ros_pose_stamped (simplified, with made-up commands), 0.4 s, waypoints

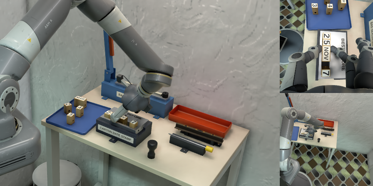R 570 102 89, -12 57 -81, 95 30 8, 21, tips 0 -24 175, 30 95 177, 0 20 177, -30 95 176. Base. Camera -291 -956 903, 59 66 -46, 76 -64 7
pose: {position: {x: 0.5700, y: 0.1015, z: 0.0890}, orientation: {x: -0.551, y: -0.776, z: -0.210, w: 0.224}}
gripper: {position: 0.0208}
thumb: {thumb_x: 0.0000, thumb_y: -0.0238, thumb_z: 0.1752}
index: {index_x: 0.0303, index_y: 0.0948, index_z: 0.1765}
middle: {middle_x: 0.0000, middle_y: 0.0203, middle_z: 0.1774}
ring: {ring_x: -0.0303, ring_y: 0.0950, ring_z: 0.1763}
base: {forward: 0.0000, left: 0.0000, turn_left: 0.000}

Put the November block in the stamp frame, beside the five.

pose: {position: {x: 0.5701, y: 0.1018, z: 0.0885}, orientation: {x: -0.551, y: -0.776, z: -0.210, w: 0.224}}
gripper: {position: 0.0235}
thumb: {thumb_x: 0.0000, thumb_y: -0.0260, thumb_z: 0.1753}
index: {index_x: 0.0303, index_y: 0.0947, index_z: 0.1766}
middle: {middle_x: 0.0000, middle_y: 0.0226, middle_z: 0.1775}
ring: {ring_x: -0.0303, ring_y: 0.0949, ring_z: 0.1764}
